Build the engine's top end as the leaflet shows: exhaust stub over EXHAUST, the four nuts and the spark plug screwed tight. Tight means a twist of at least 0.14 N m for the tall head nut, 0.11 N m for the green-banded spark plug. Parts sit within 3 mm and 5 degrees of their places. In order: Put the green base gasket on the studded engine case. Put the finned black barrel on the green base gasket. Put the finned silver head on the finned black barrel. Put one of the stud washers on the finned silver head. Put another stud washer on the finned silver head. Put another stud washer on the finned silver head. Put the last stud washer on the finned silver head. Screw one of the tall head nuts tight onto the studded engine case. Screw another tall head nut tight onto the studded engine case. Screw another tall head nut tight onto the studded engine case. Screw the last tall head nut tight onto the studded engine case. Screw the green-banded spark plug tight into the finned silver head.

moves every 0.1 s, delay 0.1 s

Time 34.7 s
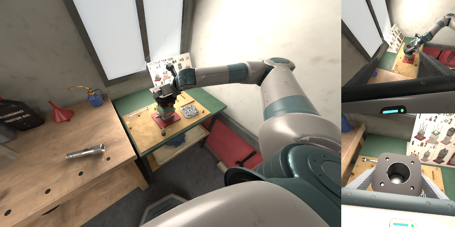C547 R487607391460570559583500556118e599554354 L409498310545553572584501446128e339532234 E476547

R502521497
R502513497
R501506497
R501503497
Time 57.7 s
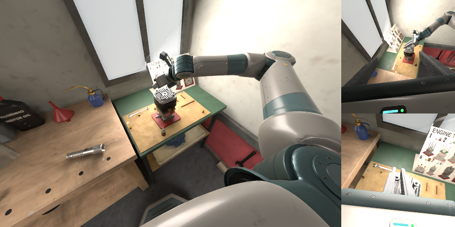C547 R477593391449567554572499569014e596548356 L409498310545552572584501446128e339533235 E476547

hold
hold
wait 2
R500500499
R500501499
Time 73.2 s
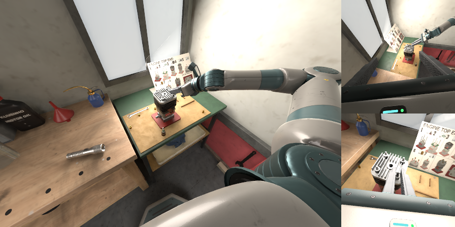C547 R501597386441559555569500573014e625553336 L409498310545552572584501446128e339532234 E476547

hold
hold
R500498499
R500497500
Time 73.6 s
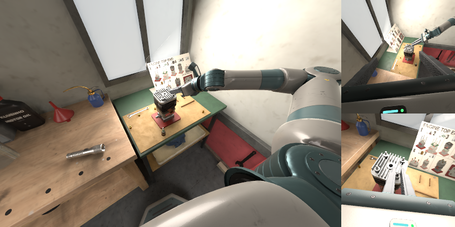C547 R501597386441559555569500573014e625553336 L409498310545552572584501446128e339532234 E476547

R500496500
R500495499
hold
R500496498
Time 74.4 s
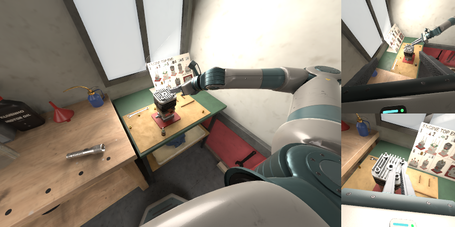C547 R501595386441559555569500573014e625553336 L409498310545552572584501446128e339532234 E476547

hold
R502502497
hold
R502502499
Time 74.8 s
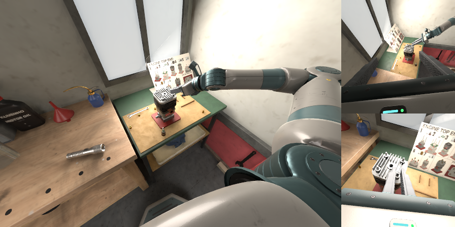C547 R501596386441559555569500573014e625553336 L409498310545552572584501446128e339532235 E476547

hold
hold
R501500499
hold
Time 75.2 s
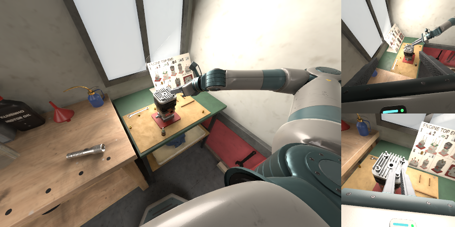C547 R501596386441559555569500573014e625553336 L409498310545552572584501446128e339532235 E476547

hold
R500499499
R500499500
hold
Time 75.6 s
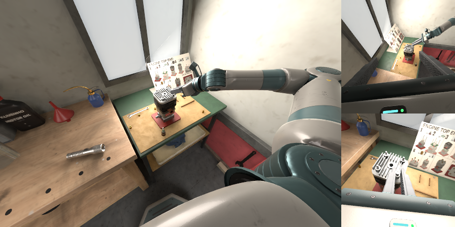C547 R501596386441559555569500573014e625553336 L409498310545552572584501446128e339532235 E476547

R499498500
R499499500
hold
R500500499
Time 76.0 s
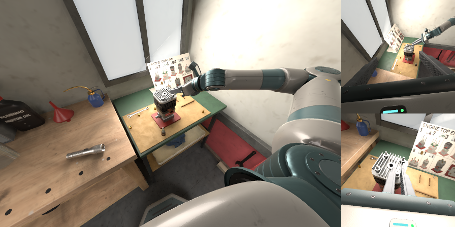C547 R501596386441559555569500573014e625553336 L409498310545552572584501446128e339532234 E476547

hold
R500500499
R500500499
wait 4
R501499498
R501500498e499496501
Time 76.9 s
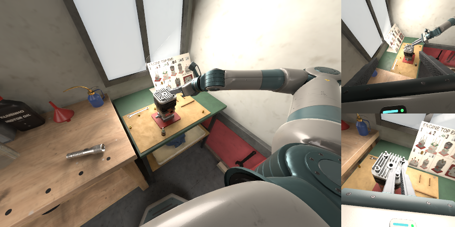C547 R501597386441559555569500573014e625553336 L409498310545552572584501446128e339532235 E476547

Re499495501
R500501499
R500501499
R500502499
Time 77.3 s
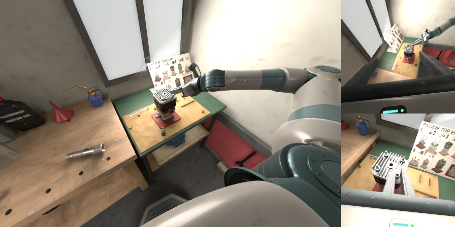C547 R501597386441559555569500573014e625552336 L409498310545552572584501446128e339533234 E476547

hold
R501501499
hold
hold
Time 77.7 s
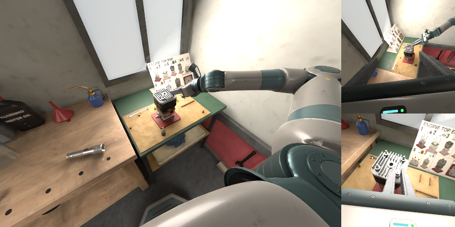C547 R501598386441559555569500573014e625553336 L409498310545552572584501446128e339533234 E476547

hold
R500499499500500500509
hold
hold
hold
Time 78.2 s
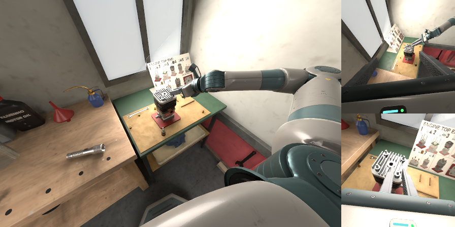C547 R501598386441559555569500573023e625553336 L409498310545552572584501446128e339533234 E476547

R500497499
R502485499500499500500
R501472502500498500500
R494466517500494500500
R484468534500489500500
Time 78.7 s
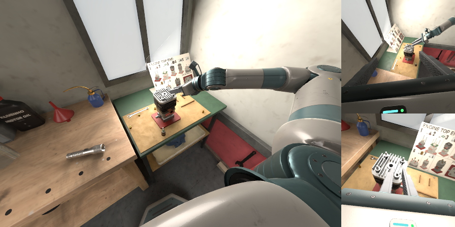C547 R501593387441559555568500574023e625550336 L409498310545552572584501446128e339532234 E476547

R476476550500486500500
R471485559500484501500
R469496562501483501500e464494528
R470508560501482501500
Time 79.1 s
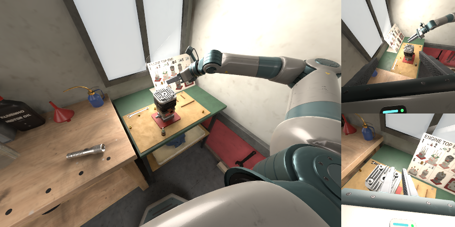C547 R494586402433560544555501583023e617547343 L409498310545552572585501447128e339533235 E476547

R474525553502481501500
R478540544501481502500
R483556533501481502500
R487565524501482502500
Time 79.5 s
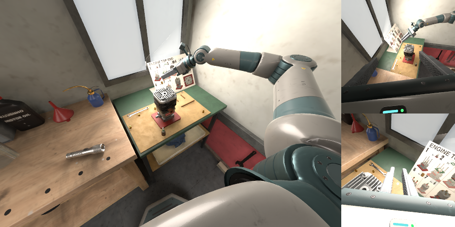C547 R486592418425559530538501592023e607550350 L409498310545552572585501447128e339532235 E476547

R490570516501482501500
R492572511501483501500
R493573508501483501500
R494573507501484501500
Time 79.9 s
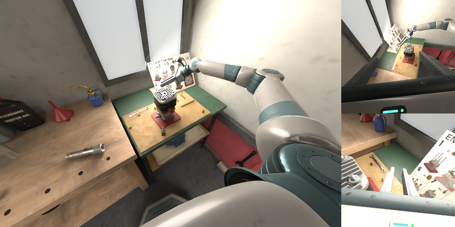C547 R482617425420558512516501599023e592570355 L409497310545553572584501447128e339532234 E476547

R494571506501485501500
R492568505501486500500
R488560502501489500500
R485549500501492500500
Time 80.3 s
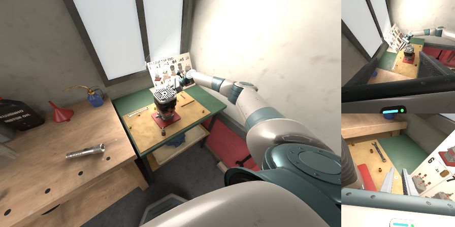C547 R479640428418557498498501600023e575584357 L409497310545553572585501447128e339532234 E476547

R488532498
R493516498
hold
hold
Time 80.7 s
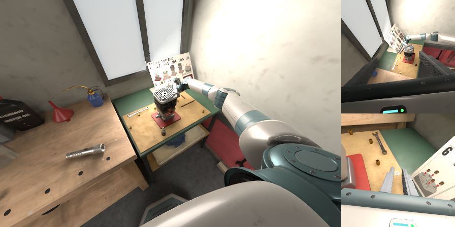C547 R476650428418557494493500600023e567589357 L409497310545552572584501447128e340532234 E476547

hold
hold
R499499499
R498501499
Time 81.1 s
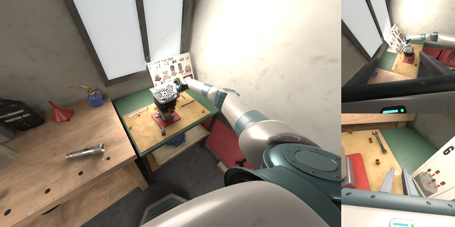C547 R476651428418557494493500600023e567589357 L409497310545552572584501446128e339532234 E476547

R497502499
R497503498
R496503498
R496503498
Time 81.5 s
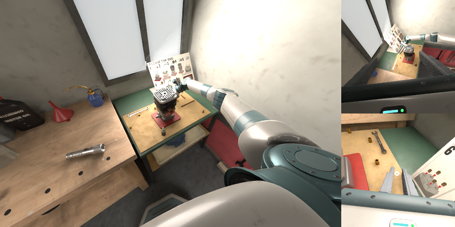C547 R475652428418557494493500600023e565589357 L409497310545552572584501446128e339532234 E476547

R496503498
R496503498
R497503498
R499503498
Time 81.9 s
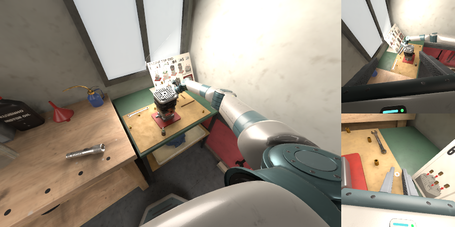C547 R473653428418557494493500600023e563590357 L409497310545552572584501446128e339532234 E476547

R500503499
R501503499
hold
R501499498
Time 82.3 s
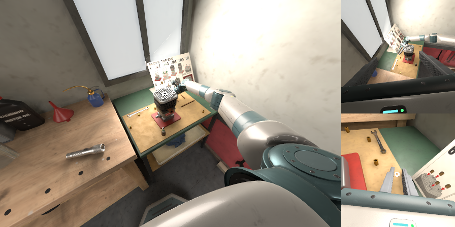C547 R473654428418557495493500600023e563591357 L409497310545552572584501446128e339532235 E476547

hold
hold
hold
hold
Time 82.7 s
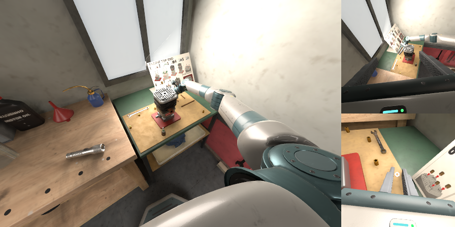C547 R473654428418557494493500600023e563590357 L409497310545552572584501446128e339532234 E476547

hold
R500499499500500500489
hold
hold
hold
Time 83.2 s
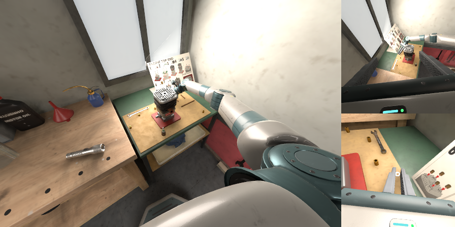C547 R473654428418557494493500600014e563590357 L409497310545552572584501446128e339532234 E476547

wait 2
R501485500500501500500
R503470502500503500500
R507453508500507500500
R512443514500511500500
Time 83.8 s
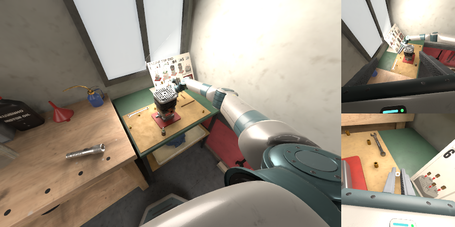C547 R473647429418558497496500600014e568587358 L409498310545552572584501446128e339532234 E476547

R515437520500515500500
R517434522500518500500
R518433518500520500500
R519433510500521501500
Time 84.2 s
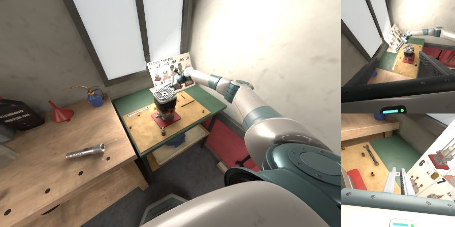C547 R478626436420558512515500599014e582575358 L409497310545552572584501446128e339532234 E476547

R519436497500521501500
R518441484500521501500e548446488
R515449473500520501500e544447486
R512458466500518501500e536452486
